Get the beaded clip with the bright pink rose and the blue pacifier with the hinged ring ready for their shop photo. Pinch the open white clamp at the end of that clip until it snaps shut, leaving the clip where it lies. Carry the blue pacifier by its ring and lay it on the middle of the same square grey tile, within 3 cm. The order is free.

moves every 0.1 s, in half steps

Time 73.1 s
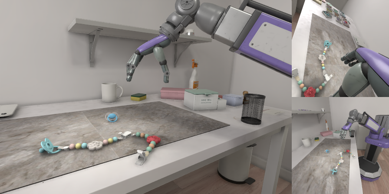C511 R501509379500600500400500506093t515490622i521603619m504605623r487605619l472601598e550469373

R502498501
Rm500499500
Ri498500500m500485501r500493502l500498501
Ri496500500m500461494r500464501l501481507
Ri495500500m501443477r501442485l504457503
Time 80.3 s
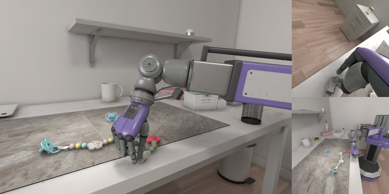C511 R495556348510599513441516421000t515536622i516558621m506536586r492532578l482532571e528504361

hold
Rt500498501
hold
hold
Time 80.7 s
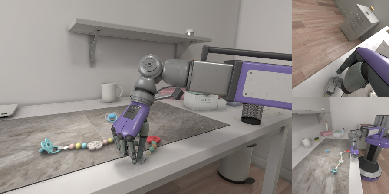C511 R495556348510599513441516421000t515536622i516558621m506536586r492532578l482532571e528504361

hold
Rt500499501
hold
hold
hold
hold
Rt499499500
Rt499500500
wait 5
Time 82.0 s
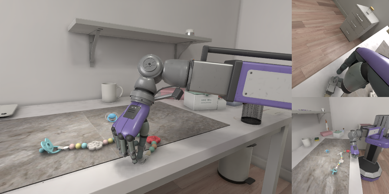C511 R495556348510599513441516421000t515537622i516558621m506536586r492532578l482532571e528504361

hold
Rt500501500
hold
hold
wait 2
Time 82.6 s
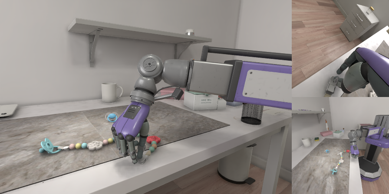C511 R495556348510599513441516421000t515537622i516558621m506536586r492532578l482532571e528504361

hold
hold
hold
hold
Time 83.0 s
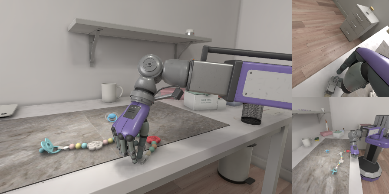C511 R495556348510599513441516421000t515537622i516558621m506536586r492532578l482532571e528504361

hold
hold
hold
Rt500501500
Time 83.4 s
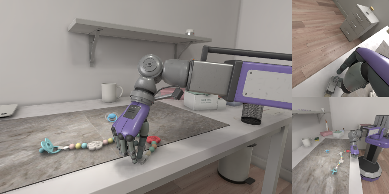C511 R495556348510599513441516421000t515537622i516558621m506536586r492532578l482532571e528504361

hold
hold
hold
hold
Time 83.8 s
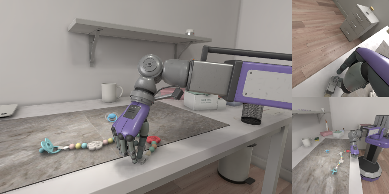C511 R495556348510599513441516421000t515537622i516558621m506536586r492532578l482532571e528504361

hold
hold
hold
hold
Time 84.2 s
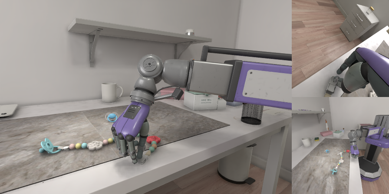C511 R495556348510599513441516421000t515537622i516558621m506536586r492532578l482532571e528504361

hold
hold
hold
hold
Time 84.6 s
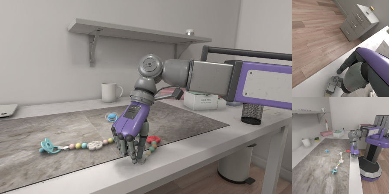C511 R495556348510599513441516421000t515537622i516558621m506536586r492532578l482532571e528504361

hold
hold
hold
Rt501501501
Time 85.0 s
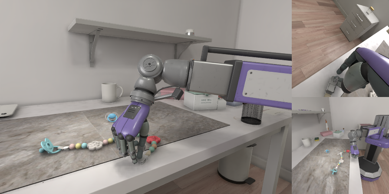C511 R495556348510599513441516421000t515537622i516558621m506536586r492532578l482532571e528504361

hold
hold
hold
hold
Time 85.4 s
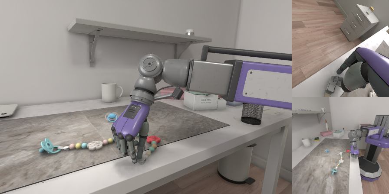C511 R495556348510599513441516421000t515538623i516558621m506537587r492532578l482532571e528504361

hold
hold
Rt500500499
hold
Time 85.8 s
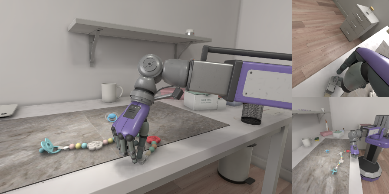C511 R495556348510599513441516421000t515538622i516558621m506537587r492532578l482532571e528504361

hold
hold
Rt500499500
hold
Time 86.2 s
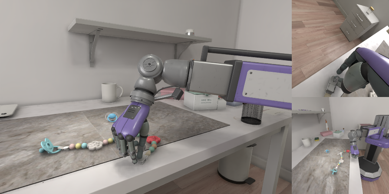C511 R495556348510599513441516421000t515537621i516558621m506537587r492532578l482532571e528504361

hold
hold
Rt500500501
hold
hold
hold
hold
Rt500499501
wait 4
R499492508501504503500t500491500i499507501
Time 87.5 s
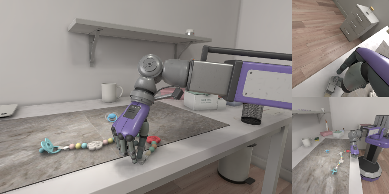C511 R495556348510599513441516421000t515538622i516558621m506537587r492532578l482532571e528504361

R495480519504508506500t500486500i499510501
R490468539505514510500t500485500i499512502
R480464559507516511500t500489500i499511501
R472466579508518512500t500491499i500511500
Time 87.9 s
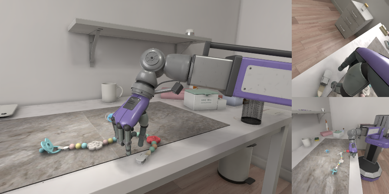C511 R492551355506599515434515426017t515522622i515572623m506537587r492532578l482532571e529500364

R467470592508518512500t500491500i500511500
R464474600508518514500t500489500i500511500
R464478602508518514500t500489500i500511499
R464482602510518514500t500489500i500510499
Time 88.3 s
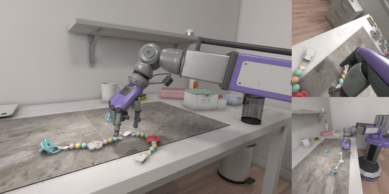C511 R485546373500598520425513436036t515510622i515586623m507537587r492532578l482532571e527496376

R464486602510518512500t500490500i500510498
R464490602510518512500t500493500
R463492604510518512500
R464494602510518512500i500501500
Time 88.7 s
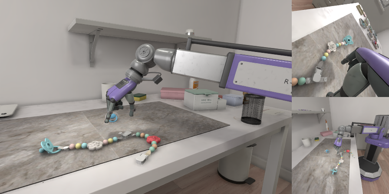C511 R478544391495597525417510445050t515500622i515595621m506537587r492532578l482532571e524495389

R464498602508518514500
R462502601508518514500
R462504599510516514500
R466510590510518512500
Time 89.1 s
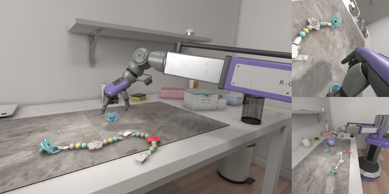C511 R469544414490594531410505457051t515500622i515595621m507537587r492532578l482532571e519497402

R473516577510518512500
R481522555508516512500
R489522534507512509500
R495514513
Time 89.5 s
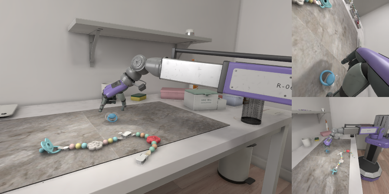C511 R464547426487592537406500466051t515500622i515595621m507537587r492532578l482532571e518502408

R499506504
hold
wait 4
R501498498
hold
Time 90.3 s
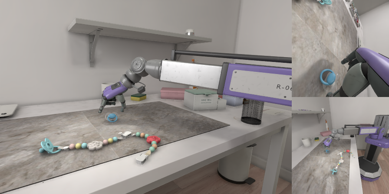C511 R464548427487591538405500468051t515500622i515595621m506537587r492532578l482532571e517503407

R501498498
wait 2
R503504497t500503500i500497501
R503514497499500502500t500507500i500493501
R503522497t500510500i500491502
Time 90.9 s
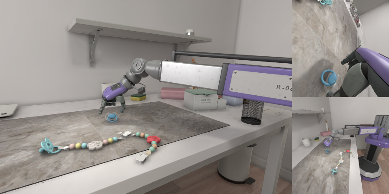C511 R464550426486591538405499468047t515503622i515592622m507537587r492532578l482532571e518504407

R503526497t500511500i500490501
R503526497500498500500t500508500i500492501
R503524497t500506500i500491500
R503516499t500504500i500490500
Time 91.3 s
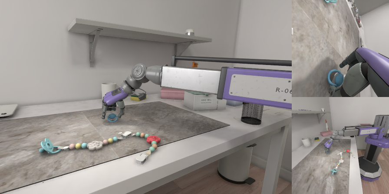C511 R464555426486591538406499467030t515514622i515580623m507537587r492532578l482532571e518509407

R502508501t500505500i500490500
Rt500506500i500495500
Rt500507500i500495500
R501500498t500498499
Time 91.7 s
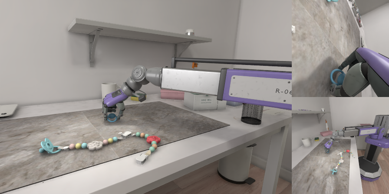C511 R464556426486591538406499467021t515518623i515573623m507537587r492532578l482532571e518510407

Rt501502499i501490499m500498497r500499496l501500497
Rt501503499m500498496l502499496
Rt501509499i501490499m500498496r500499496
Ri501492499m500498496r500499496l501499496
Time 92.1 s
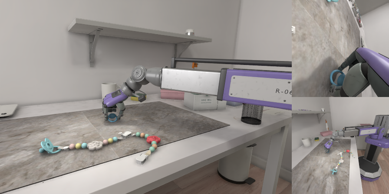C511 R464556426486591538406499467021t515516622i515569623m507535583r492531575l483531567e518510407

Rm500498496r500499496l501499496
Rt501508499m500499496r500499496l501500496
Rm500499496r500499496l501500497
Rm500499496r500499496l501500497
Rm500499496r500499496
hold
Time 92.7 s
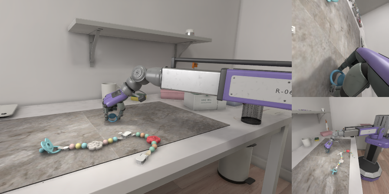C511 R464556426486591538406499467019t515516622i515569623m507532576r492529569l483530560e518510407

R501498503494500498500
R502494505485502494500m500501498r499500498
R500490506473504492500
R498486506467506490500
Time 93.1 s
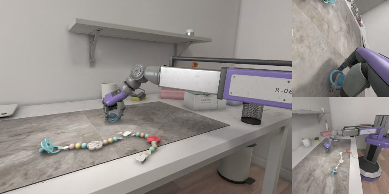C511 R464556426489595529405499468020t515516622i516568623m507533573r492529567l483530559e516508411

R498482506463506490500
R500482504461506490500
R500480504461508490500
R500478506461510490500
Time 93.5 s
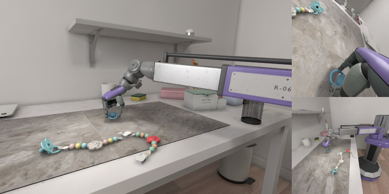C511 R464553426497600505404499473020t515516622i516568623m507533573r492529567l483530559e512504421

R499474508460510491500
R500474506460510491500
R499474508460510491500
R500476506460510493500
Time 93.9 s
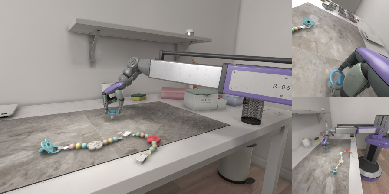C511 R464548426503597478402499480020t515516622i516568623m507533573r492529567l483530559e509502432

R500476506464510495500
R500478506467508496500
R500482504475506497500
hold
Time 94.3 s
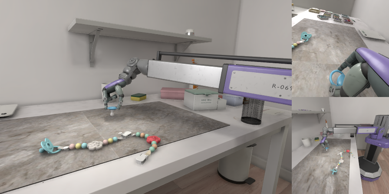C511 R464544427505590457401498486020t515516622i516568623m507533573r492529567l483530559e508502440

R503496499496502500500
hold
hold
R522494515
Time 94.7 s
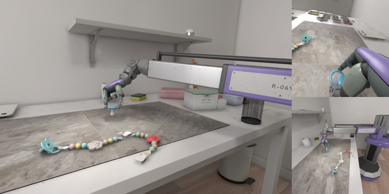C511 R464544427504589455401498487020t515516622i516568623m507533573r492529567l483530559e508503441

R546492530503500499500
R572496547504500500500
R586500556506500500500
R594506561506500500500
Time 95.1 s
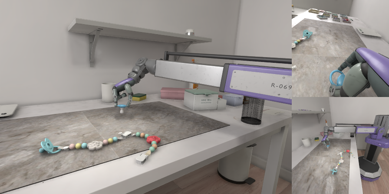C511 R475543435504590457401498487020t515516622i516568623m507533573r492529567l483530559e519502447

R598508563506498500500
R599512561506498500500
R595514555506500500500
R582518544
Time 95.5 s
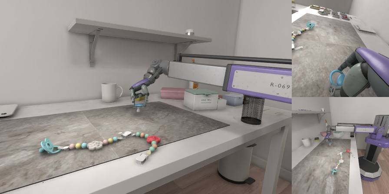C511 R494546448503592461401498487020t515516622i516568623m507533573r492529567l483530559e536503455

R565520527506500500500
R539518498517498500500
R520514471529498502500
R506510455535500503500
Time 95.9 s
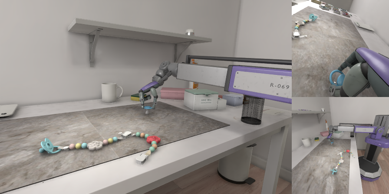C511 R503550449502595470401498486020t515516622i516568623m507533573r492529567l483530559e545505452

R506508457535500505500
R505508459529500502500
R505510464523500502500
R504512467515500501500
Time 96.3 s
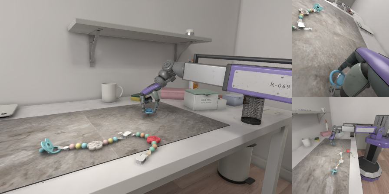C511 R504552442500599490401499486020t515516622i516568623m507533573r492529567l483530559e548505436

R504512474510500502500t502509498i500494499r500501498
R503510480
R502510484
hold
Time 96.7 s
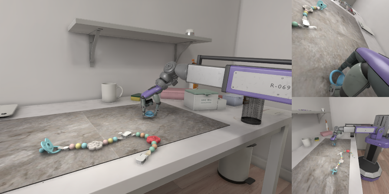C511 R505555438500600494401499486020t516516622i515568623m507533573r492529567l483530559e549507430

hold
hold
R501500498510500502500t500506499i501495499
R501500496520500503500t500502500i500498500r500500499l500501500
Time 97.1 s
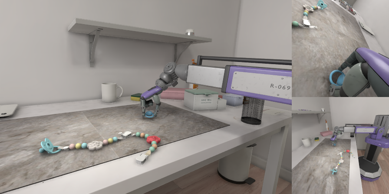C511 R505555438499600496401499486020t516516622i515569623m507533573r492529566l483530559e549507429

R502500494526500504500t500499500i500499500r500499500l500500501
R501502496526500504500i499500500r500500501l500499500
R501502496526500504500t500499500i500501500r500501500l501500500
R502502494525500503500t500499500r500500499
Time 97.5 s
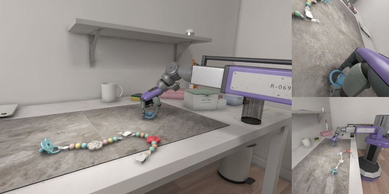C511 R505556437497599514401499486022t516515622i515570623m507533573r492529567l483530559e551507421

R501502496523500502500t500497500i500503500
R501502496519500501500t500494500i500508500m500501503r499500503l500500502
R501496498513500501500t499492500i500513500m500502505r499500505
R501488498t499491500i500514499m500502509r500500506l500501508
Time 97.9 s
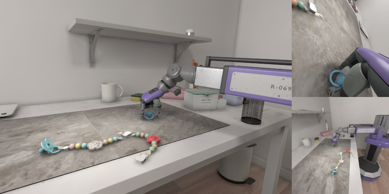C511 R505556437496596526401499486033t516508622i515578623m507534576r492529570l483530560e552508415

R502472501t499491500i500512499m500501506r500500505l500501506
R503456499t499490500i500511498m500501503r500502505l499501505
R505436498t500490500i501510498m499501505r499502504l499502504
R508420495t500491500i500510498l500501505
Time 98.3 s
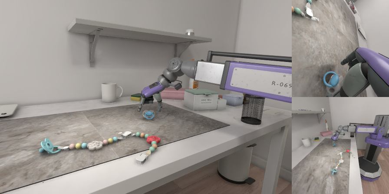C511 R505550437496596527401499486051t515498622i515592622m507535582r492530576l482531567e553502414

R512410492i500509497m500501504
R514412490i500507498l500500502
R517424489
R517442489
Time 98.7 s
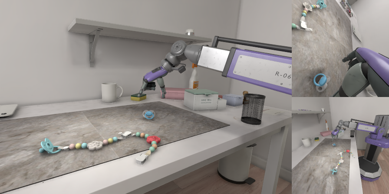C511 R508531435496596527401499486065t515490622i515603619m506536586r491531578l482532570e555488413

R512468492
hold
R500498500
hold
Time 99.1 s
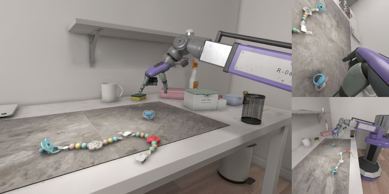C511 R509527434496596527401499486065t515490622i515604618m506537586r491531578l481532570e556485412

R500498500
R500486496
R500462489
R499436480
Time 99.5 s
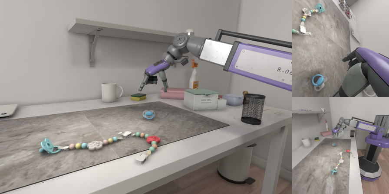C511 R509524434496596527401499486065t515490622i515604618m506537586r491531578l481532570e556482411

R500414472
R499402470
R499398468
R500404472
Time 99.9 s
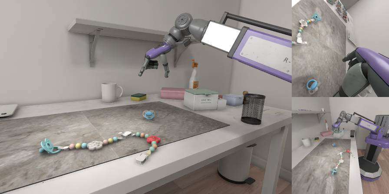C511 R509509429496596527401499486065t515490622i515604618m506537586r491531578l481532570e555467407

R500420477
R500446483
R499474491
hold
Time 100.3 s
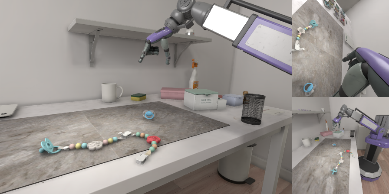C511 R508495424496596527401499486065t515490622i515604618m506537586r491531578l481532570e555457404

hold
hold
hold
hold
